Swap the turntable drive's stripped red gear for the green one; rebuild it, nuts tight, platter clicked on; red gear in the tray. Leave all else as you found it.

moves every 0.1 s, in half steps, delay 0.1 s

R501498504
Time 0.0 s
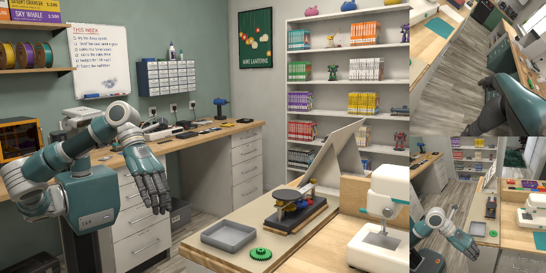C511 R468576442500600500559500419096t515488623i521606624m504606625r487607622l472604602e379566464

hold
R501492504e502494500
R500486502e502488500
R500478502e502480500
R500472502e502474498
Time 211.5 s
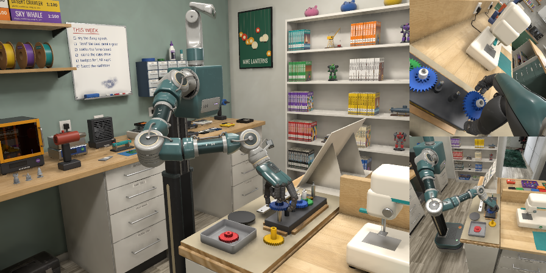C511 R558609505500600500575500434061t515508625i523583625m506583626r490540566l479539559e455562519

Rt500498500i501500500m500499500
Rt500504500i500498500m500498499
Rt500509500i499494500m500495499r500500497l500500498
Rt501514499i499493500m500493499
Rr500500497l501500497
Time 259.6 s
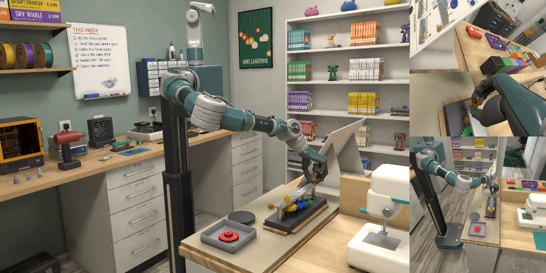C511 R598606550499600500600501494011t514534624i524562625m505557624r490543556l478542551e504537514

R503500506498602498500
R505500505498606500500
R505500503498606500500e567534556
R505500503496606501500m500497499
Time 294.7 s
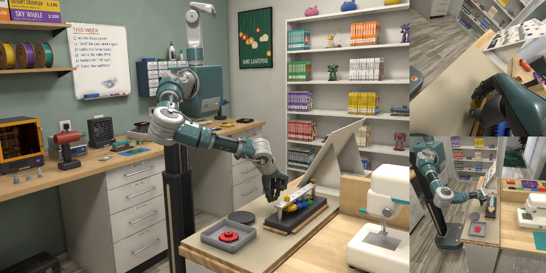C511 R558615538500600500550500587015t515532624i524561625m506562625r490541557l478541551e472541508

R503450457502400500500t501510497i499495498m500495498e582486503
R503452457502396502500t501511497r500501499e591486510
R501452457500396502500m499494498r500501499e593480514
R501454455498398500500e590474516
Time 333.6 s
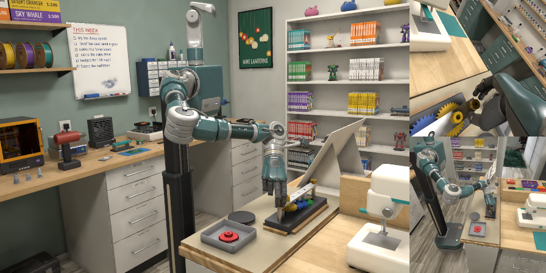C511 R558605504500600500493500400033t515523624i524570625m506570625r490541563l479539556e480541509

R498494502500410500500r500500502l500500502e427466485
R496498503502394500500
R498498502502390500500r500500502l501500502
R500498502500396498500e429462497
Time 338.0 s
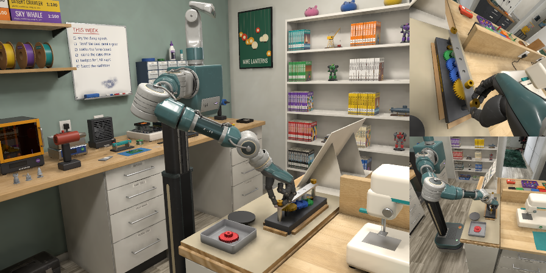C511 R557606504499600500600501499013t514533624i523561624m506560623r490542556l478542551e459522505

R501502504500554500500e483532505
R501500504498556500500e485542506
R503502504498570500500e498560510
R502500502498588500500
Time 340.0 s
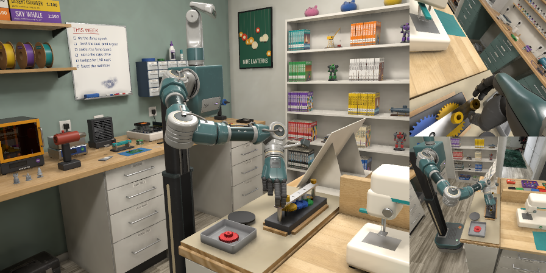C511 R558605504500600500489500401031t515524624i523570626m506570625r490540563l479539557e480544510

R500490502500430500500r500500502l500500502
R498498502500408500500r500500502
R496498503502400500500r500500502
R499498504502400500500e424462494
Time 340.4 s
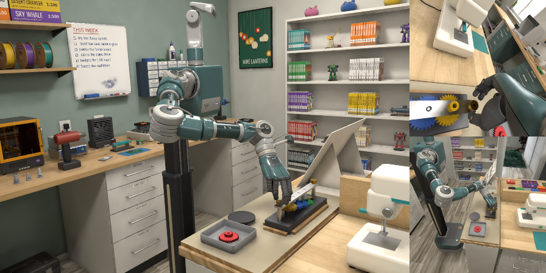C511 R558604504499600500548500412032t515523624i523570626m506570625r490540565l478539559e466538508

R501500504502400498500
R502498502502404498500
R500498502500416498500e473460496
R500498502500428498500
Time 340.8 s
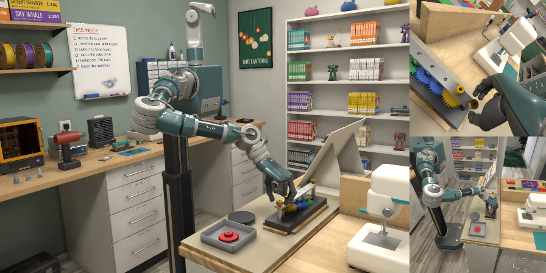C511 R558605505499600500593501463032t515523624i523570626m506570625r490540566l478539559e456530507

R500498502502434500500
R500498502502438500500
R500496502500438498500
R499498504500438498500
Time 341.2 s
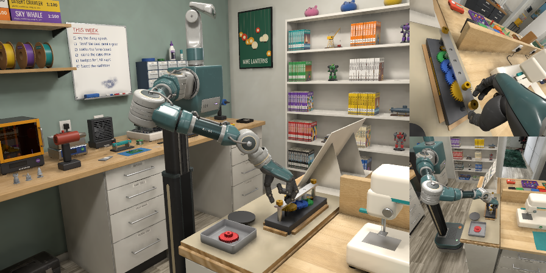C511 R558604504500600499600501509032t515523624i523570626m506570625r490540566l478539559e457527506

R501498504502430500500e521534503
R501498506502422500500
R501498506502414500500
R501496504500406498500
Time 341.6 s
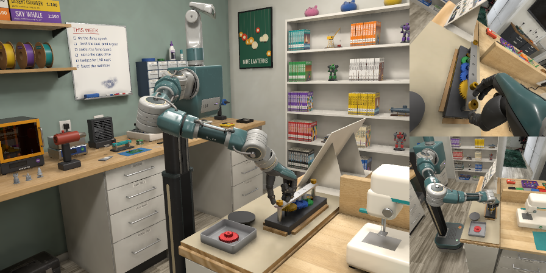C511 R558604504500600500580500560032t515523624i523570626m506570625r490540566l478539559e465533506

R499498504500402498500
R499500504500400500500
R501502504500412500500t500505500i500494500m500495500
R501508504500438500500t500510500i500488500m500489500
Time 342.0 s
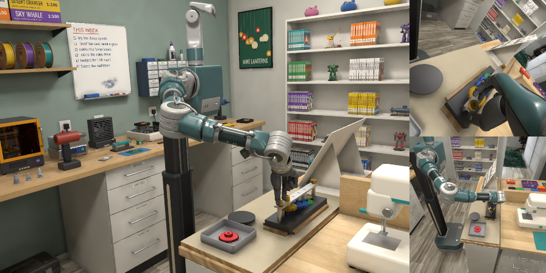C511 R558605505501600500523499597030t515524624i523569626m506569625r490540566l478539559e482538508

R498510502498464500500t500511500i500494500
R496506503t500503500i500494499m500495500
R496502503498496502500t500503499i500496499m500499499
Rt502513495i499490497m500495497r500500498l501501498e510494500
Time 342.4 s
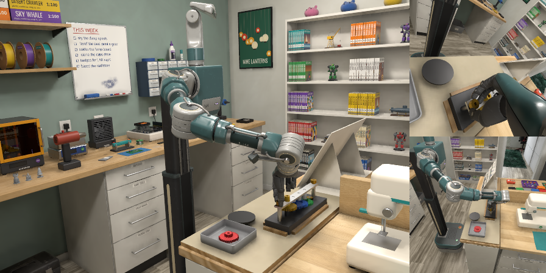C511 R558606505500600500507500600016t515530624i524561625m506560625r490540566l478539559e487538509

R500500502500508500500t503523491i498487495m499490495r500500497
R500498502500524500500t504526490i497487495m499489495l501501497
R499498504498550500500i497486495m499489495r500500497
R501498504498582500500r500500497l500500498
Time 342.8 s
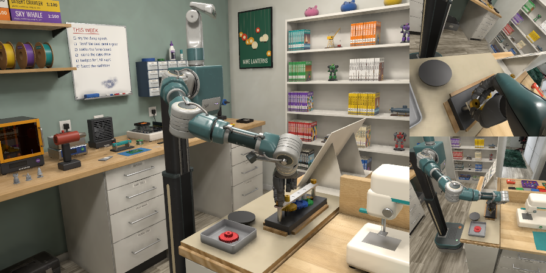C511 R558606504500600500526500597012t515532623i524559625m505558624r490540563l479540556e482538508

R501498504498602500500r500500497l500500498e403490491
R498498502498608498500t504525490r500500497l500500498
R500500502500600498500
R500500502500586500500r500501497l500501498e445474498
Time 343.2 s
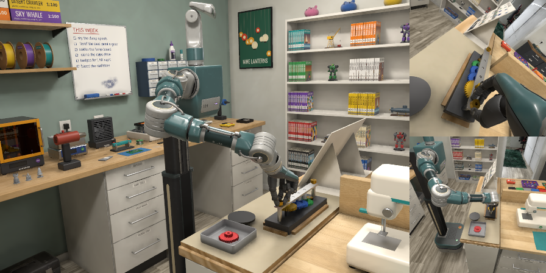C511 R557606505500600500584501554011t512533623i524558625m505559624r490540560l479540554e463535507

R500500502500576500500
R500500500498566500500t509525490r500501498l500501498
R500500500500552500500
R501498504500538500500t512523492r500501499
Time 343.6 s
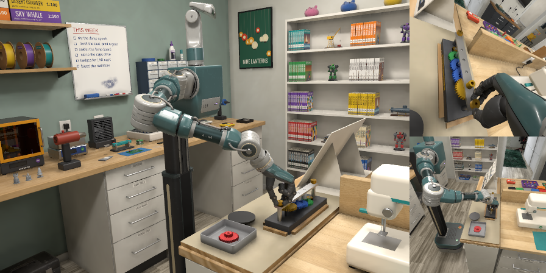C511 R558606504500600500600500509010t509534623i525559625m505557623r490541557l478541552e457530507

Rt512518494i497489496m501495498l500501499
Rt513520493i496487495m501493497
R501498504500502500500t514523491i496486494m500492496r499501499
Rt514525490i496485494m500491496
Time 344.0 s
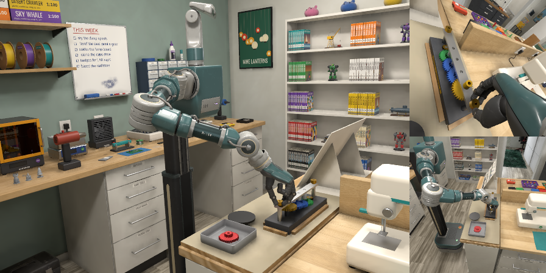C511 R558606504500600500600500501010t509533623i524559625m506557624r490542556l478542551e456530507

Rt515525490
R499498504500506500500i497484493r500501500
R499498506500520500500
R499498506498530500500
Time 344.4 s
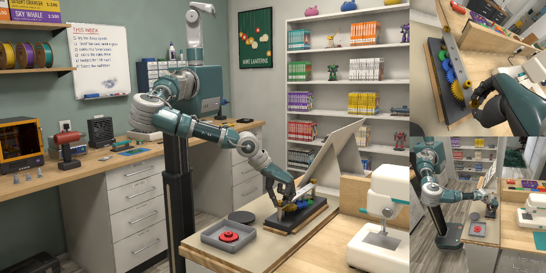C511 R558606504500600500600500495010t510534623i525559625m506557624r490543556l478542551e456530507

R499498506498526500500t516525490
R499498506500522500500
R501500506500528500500
R501498506500530500500t517524490i495483493
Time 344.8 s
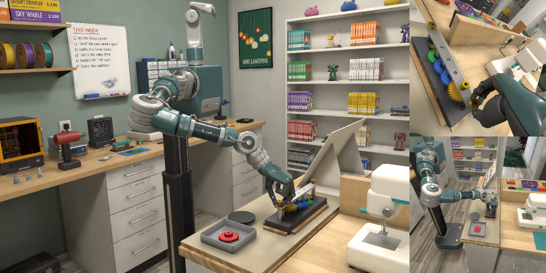C511 R558606504500600500597500476010t510534623i525559625m506557624r490543556l478542551e455531507

R501498506500520500500
hold
Rt518524490i497484494m499492497
hold
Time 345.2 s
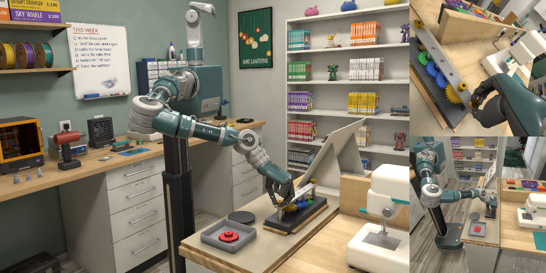C511 R558606504500600500595500469010t510533623i524560625m506557624r490543556l478542551e455532507

R501498506500508502500
R501500508500522502500t516522491m500495497
R501500508500530500500t515520493m500496498
R501498508500526500500t515518493i495485494m500497498
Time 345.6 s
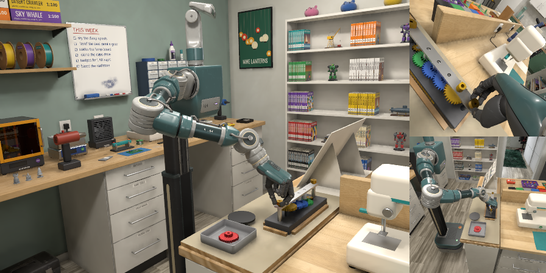C511 R557606504500600500591500457010t511533623i525560626m506557624r490543556l478542551e456533507

R503498506498524500500m500495498
R500500502498528500500t509521492m500493497
R500498502500530500500t508525490i497484493m500491496e514506500
R498498500500520500500t501522491m500489494
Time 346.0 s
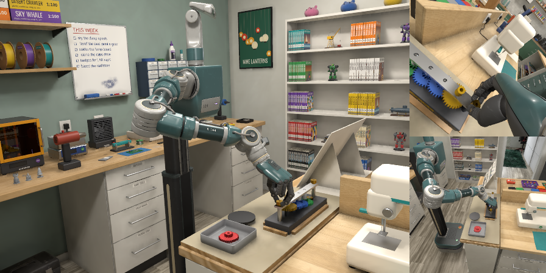C511 R559606505501600500581500442001t527541621i522556624m505559625r490543556l478542551e458535507

Rt492516493i499488495m500488494
R492498501t491511496
Ri499489496
R492500501498500502500t492508497i498490496m500491496
Rt490497501i499498499m500499499r500498502l500499501
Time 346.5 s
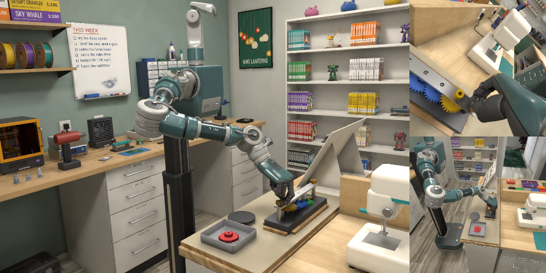C511 R559606505501600500579499439000t528548619i524555624m506556624r490543556l478542551e459535507

Rt490482505i500509501m500509501r500499504l501498504
R492500501t489475506i501515501m500514501r500498506l501497508
Rt487472506m500514501
Rt485469506m500507501r500500502
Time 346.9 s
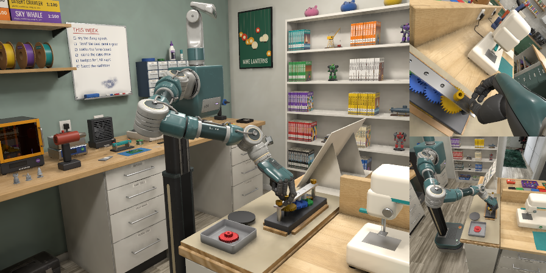C511 R559605505501600500579499439016t524538621i524568625m506569625r490541562l479539558e459535507

Rt484473503i500502500r500500502l500500502
Rt494493500r500500502
Rt502505500r500500502
Rt504509500r500500502
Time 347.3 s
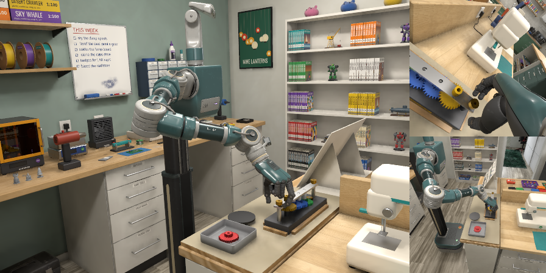C511 R557606504500600500579500439039t511517625i524570625m506571625r490541564l478539560e458535507

hold
Rt502503500
hold
hold
R501484504t500499500i500502500m500501500
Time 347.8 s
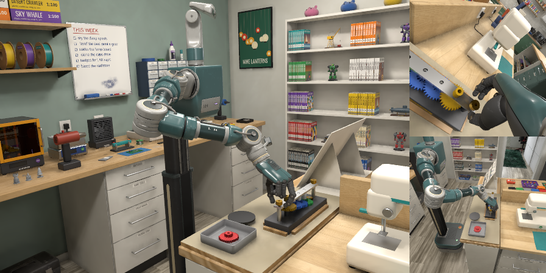C511 R558606504500600500579500439033t515523625i524570625m506571625r490541566l478539560e458535507

R495468507t500493500i500507500m500507500
R469464523500502500500t500488500i500512500m500512500
R442472543500504500500t500484500i500516500m500516500
R422488555500504500500t500482500i499517500m500517500
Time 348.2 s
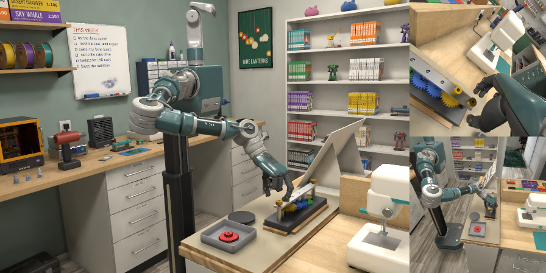C511 R552600509500600500578500438055t515512625i524582626m506582626r490541566l478539560e452532508

R418506559500504500500t500482500i499518500m500517500
R425538554500506502500t500482498i500516499m500517499
R438566546500506502500t500488498i500512499m500513500
R449580538500504500500e483512509
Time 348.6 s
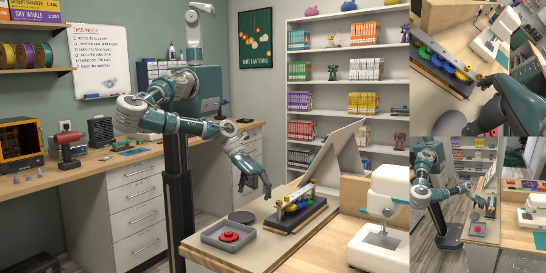C511 R536607520500600500576500435096t515490624i524604625m506604625r490541566l478539560e442532511

R458576531500504500500m500503500
R469558523
R478538518
R489518510
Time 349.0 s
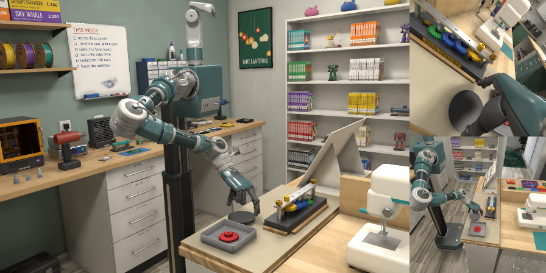C511 R529620524500600500575500433096t515488623i523604625m506607625r490541566l478539560e441536512

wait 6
R500498502
hold
hold
hold
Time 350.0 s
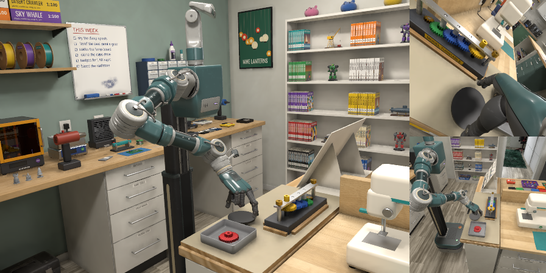C511 R529621524500600500575500433096t515488623i523604625m506607625r490541566l478539560e441536512

R501512504
R501526504
R501532504
R500526502
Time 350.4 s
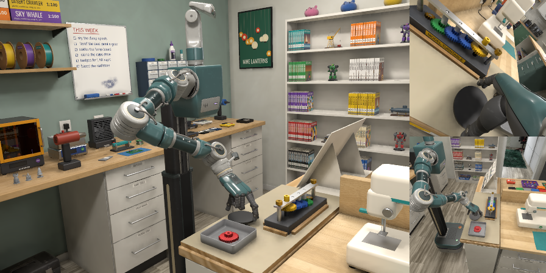C511 R529625525500600500575500434096t515488623i523604625m506607625r490541566l478539560e442538512

R498514502
hold
R501500504
Rt500502501i500497501m500497500
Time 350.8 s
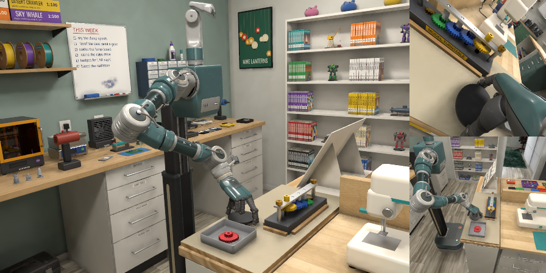C511 R529627525500600500575500433096t515488623i523604625m506607625r490541566l478539560e443539512

Rt500508501i500495500m500491500
Rt500510501i500496500m500489500
Rt500504501i500503499m500495500
Rt501503502i500504499m500501500
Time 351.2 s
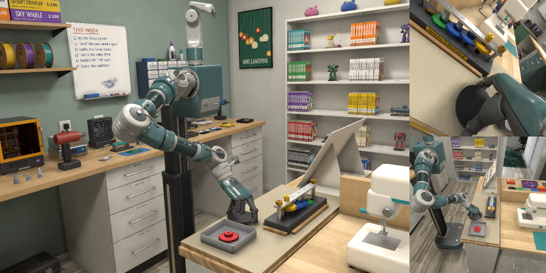C511 R529627525500600500575500433095t514490622i523600626m506599625r490541566l478539560e443539512

Rt501509504i500499500m500497500l501500499
Rt500515503i500495501m500492500r500500497l501500497
R500500502t499518503i500492502m500488500
Rr500500497
